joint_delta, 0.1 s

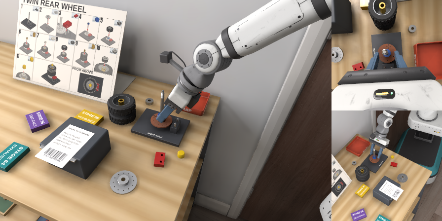R joints 22 25 110 15 18 157, 622 -203 66, 46 -9 -88, -20 -98 0, 44. Torso joints 317. Camera 553 304 492, 10 -77 -63, -99 -17 4

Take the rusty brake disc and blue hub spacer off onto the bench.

R499522491510486490500
